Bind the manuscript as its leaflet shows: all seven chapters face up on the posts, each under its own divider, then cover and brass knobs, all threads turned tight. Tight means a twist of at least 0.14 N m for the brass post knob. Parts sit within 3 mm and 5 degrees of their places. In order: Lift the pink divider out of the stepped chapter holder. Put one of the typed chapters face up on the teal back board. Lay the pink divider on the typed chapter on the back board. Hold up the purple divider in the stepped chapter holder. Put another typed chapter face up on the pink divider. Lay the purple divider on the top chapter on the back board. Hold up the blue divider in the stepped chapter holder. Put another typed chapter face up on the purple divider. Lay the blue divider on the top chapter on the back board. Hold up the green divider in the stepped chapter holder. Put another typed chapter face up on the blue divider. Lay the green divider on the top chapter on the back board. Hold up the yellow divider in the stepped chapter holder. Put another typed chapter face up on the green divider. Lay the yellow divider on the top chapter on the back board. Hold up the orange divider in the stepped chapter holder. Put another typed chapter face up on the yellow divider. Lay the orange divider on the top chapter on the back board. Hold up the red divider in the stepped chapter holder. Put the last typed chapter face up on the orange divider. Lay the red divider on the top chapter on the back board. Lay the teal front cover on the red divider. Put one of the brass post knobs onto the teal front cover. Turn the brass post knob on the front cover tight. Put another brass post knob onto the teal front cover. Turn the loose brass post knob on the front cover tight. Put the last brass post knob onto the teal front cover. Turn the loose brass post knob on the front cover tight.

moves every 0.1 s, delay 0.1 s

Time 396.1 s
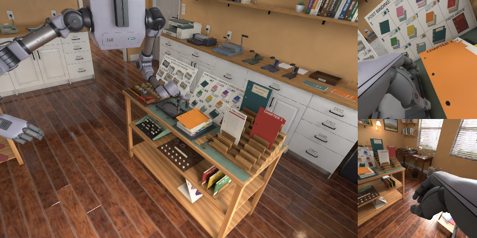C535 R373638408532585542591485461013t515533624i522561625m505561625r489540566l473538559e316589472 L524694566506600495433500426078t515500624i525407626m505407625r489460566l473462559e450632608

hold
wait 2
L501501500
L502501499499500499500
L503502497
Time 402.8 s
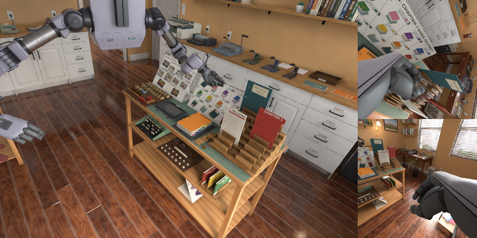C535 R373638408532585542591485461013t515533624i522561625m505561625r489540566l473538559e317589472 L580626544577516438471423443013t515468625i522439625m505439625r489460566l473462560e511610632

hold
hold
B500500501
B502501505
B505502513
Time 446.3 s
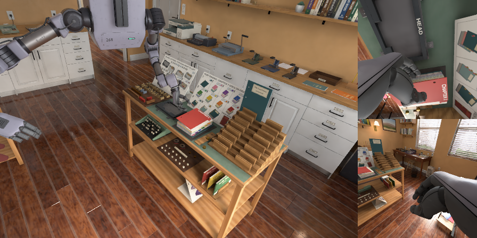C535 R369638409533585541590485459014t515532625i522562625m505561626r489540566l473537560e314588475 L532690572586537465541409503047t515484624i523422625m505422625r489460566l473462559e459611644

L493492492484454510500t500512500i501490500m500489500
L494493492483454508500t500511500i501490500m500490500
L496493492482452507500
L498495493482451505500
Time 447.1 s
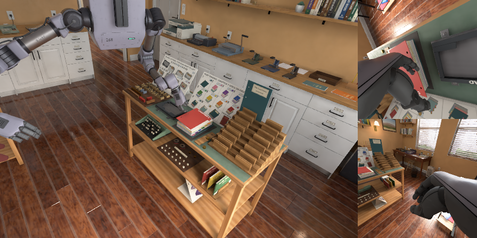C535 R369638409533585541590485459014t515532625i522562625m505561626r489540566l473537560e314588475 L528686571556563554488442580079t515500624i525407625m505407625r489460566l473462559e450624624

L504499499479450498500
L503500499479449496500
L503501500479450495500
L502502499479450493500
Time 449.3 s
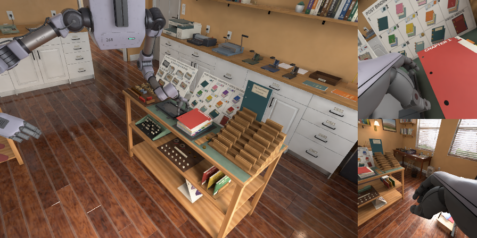C535 R369638409533585541590485459014t515532625i522562625m505561626r489540566l473537560e314588475 L525698565510599492434500425079t515500624i525407625m505407625r489460566l473462559e451631610

L504500496
L504500496
L504500496499500500500
L504500496
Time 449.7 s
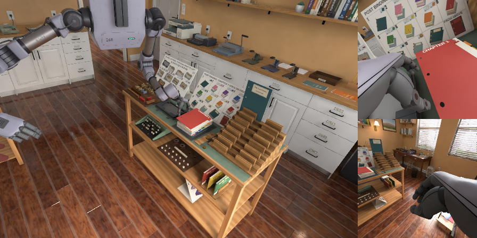C535 R369638410533585541590485459014t515532625i522562625m505561626r489540566l473537560e314588475 L527698563511599490434500425079t515500624i525407625m505407625r489460566l473462559e452632609

L504500496
L505500495
L504500495
L504500496
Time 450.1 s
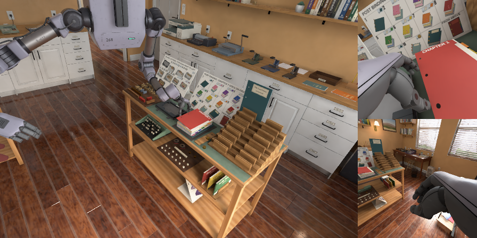C535 R369638410533585541590485459014t515532625i522562625m505561626r489540566l473537560e314588475 L528698561511599489434499425079t515500624i525407625m505407625r489460566l473462559e454633607

L504500496
L504500496
L503500497
L502500498
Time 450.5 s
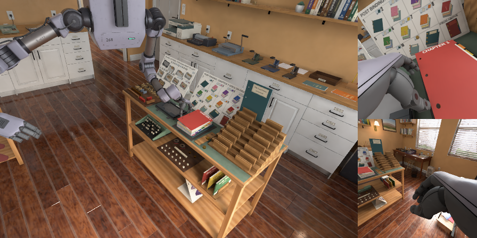C535 R369638410533585541590485459014t515532625i522562625m505561626r489540566l473537560e314588475 L530698559511599489434499425079t515500624i525407625m505407625r489460566l473462559e455634606

L502500498
hold
hold
hold
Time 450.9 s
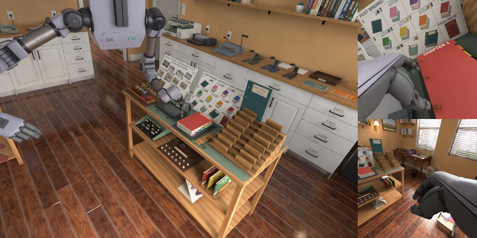C535 R369638409533585541590485459014t515532625i522562625m505561626r489540566l473537560e314588475 L531698559511599489434499425079t515500624i525407625m505407625r489460566l473462559e456634605

L499499501
L498499502
L498500503
hold
hold
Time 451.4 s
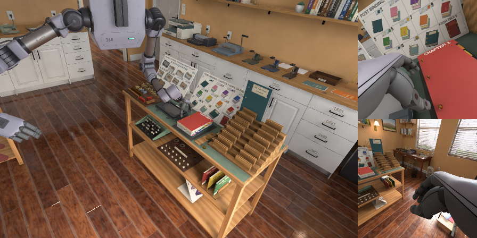C535 R369638410533585541590485459014t515532625i522562625m505561626r489540566l473537560e314588475 L530698559511599489434499425079t515500624i525407625m505407625r489460566l473462559e455634606

L500500500
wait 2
L497493502
L495485505501501500500t500496500i500503500m500502500
L496477507505507501500t500493500i499507500m500505500
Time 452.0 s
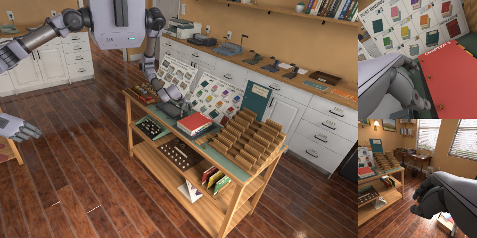C535 R370638409533585541590485459014t515532625i522562625m505561626r489540566l473537560e314588475 L530697560511599489434499425079t515500624i525407625m505407625r489460566l473462559e455633606

L501473507510514503500t500490500i499510500m500508500
L510474504519525506500t500489500i499510500m500510500
L518477501526535507500t500489500i499510500m500511500
L522478499531540508500t500489500i499511500m500511500
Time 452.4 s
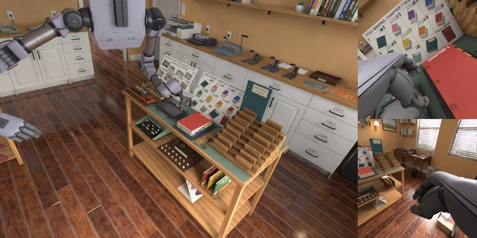C535 R369638410533585541590485459014t515532625i522562625m505561626r489540566l473537560e314588475 L530686563506600503420507441059t515490624i524417625m505415625r489460566l473462559e454633609

L522479499534541509500t500490500i499511500m500511500
L519482499532535508500t500491500i499511500m500511500
L516485499528530507500t500491500i499510500m500511500
L515485500529529507500t500491500i500504500m500505500
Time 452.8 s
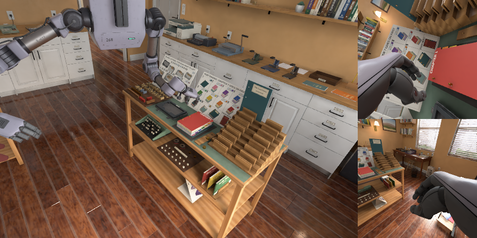C535 R370638409533585541590485459014t515532625i522562625m505561626r489540566l473537560e314588475 L539677564508589544401510497033t515477624i522431625m505429625r489460566l473462559e461634607

L516484500533530507500t500492500i500504500m500505500
L517484500535530507500t500497500i500504500m500504500
L516485501534528507500t500501500i500500501m500501500
L515487502533526506500t501492498i500504499m500505498r500500499l500500499
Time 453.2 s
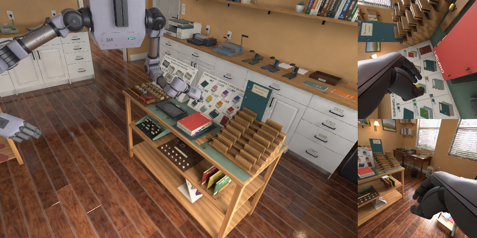C535 R369638409533585541590485459014t515532625i522562625m505561626r489540566l473537560e314588475 L547670565526563573409492540016t515468624i522437625m505437626r489460566l473462559e465635605

L515488502534525506500t500499500i500501500m500501500r500500501l500500501
L517487501538525506500t500497499i500503499m500502499r500501500l500501500
L519486501541526506500t501491497i499506498m500505498r500500498l500500498
L519488500538523505500t500502501i500500501m500499501r500501500l500499500
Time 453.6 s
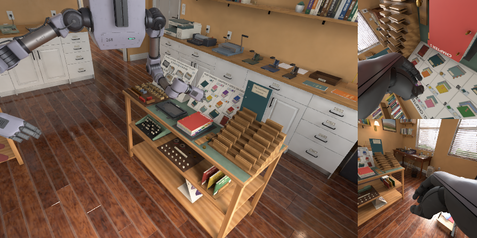C535 R369638410533585541590485460014t515532625i522562625m505561626r489540566l473537560e314588475 L554663566552526582429459558011t515466624i522439625m505440625r489460566l473463560e468636605

L518491501534519504500i500498501r500500501l500500501
L521490500537519504500t499506502
L524489500543521504500m500499500
L524489499542519503500i500499500
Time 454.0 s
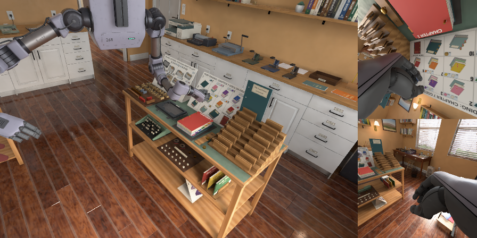C535 R369638409533585541590485460014t515532625i522562625m505561626r489540566l473537560e314588475 L563657565575488565449426545012t515467624i522440625m505439626r489460566l473463560e472635607

L522491499537516503500
L523490498537515503500
L525490498540515502500
L527489498543515501500
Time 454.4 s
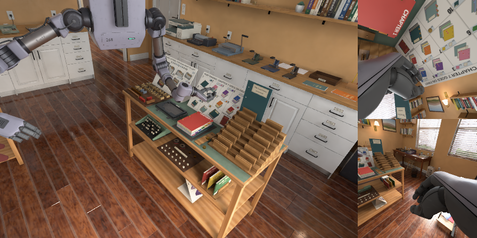C535 R369638409533585541590485459014t515532625i522562625m505561626r489540566l473537560e314588475 L574651563588463529459409507013t515467624i522439625m505439625r489460566l473463560e480633611

L528488498545514501500
L526488498542512500500
L524488498538510499500
L526487497542510499500
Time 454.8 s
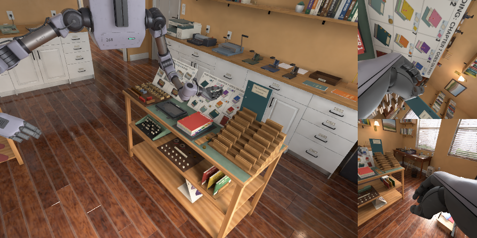C535 R370638410533585541590485459014t515532625i522562625m505561626r489540566l473537560e314588475 L585646560590458486456419460013t515467624i522439625m505439625r489460566l473463560e489629617

L530484496548510498500
L534482496553510497500
L534482494552509497500
L531485491543507497500
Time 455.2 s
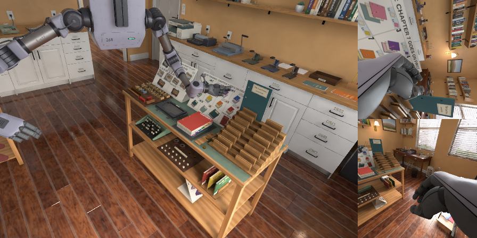C535 R369638410533585541590485459014t515532625i522562625m505561626r489540566l473537560e314588475 L597641557584477450445461426013t515467624i522439625m505439625r489460566l473463560e501622622

L527489487531505497500
L520495485515502499500
L515498486
L508500491501500500500
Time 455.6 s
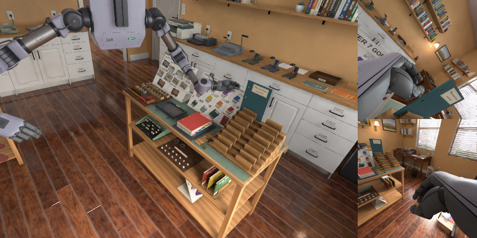C535 R370638410533585541590485459014t515532625i522562625m505561626r489540566l473537560e314588475 L608637552579500438438500421013t515467624i522439625m505439625r489460566l473463560e511618621

L502500497
hold
hold
L504500495
